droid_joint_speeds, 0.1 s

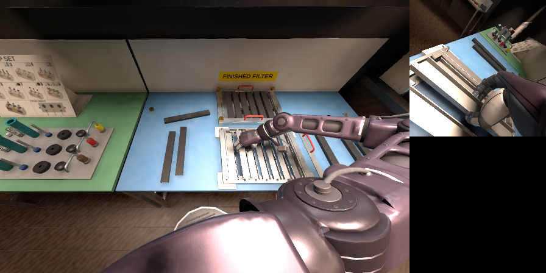R joints 47 89 -80 116 116 -36 -69, 327 -280 47, 1 4 -100, 35 94 4, 27, tips 13 19 104, 20 59 105, 6 59 105, -9 36 47, -18 35 43. Torso joints 666. Base. Head -20 56. Camera 117 -28 575, 53 -19 -83, -34 -94 0

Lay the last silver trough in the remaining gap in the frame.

[-0.01, -0.08, -0.01, -0.06, -0.07, -0.02, 0.01, 0.85, 0.000, 0.000, 0.000, 0.000, 0.000, 0.000, 0.000, 0.000, 0.000, 0.000, 0.000, 0.000, 0.000, 0.000, 0.000, 0.000, 0.000, 0.000, 0.00, 0.00, 0.00]
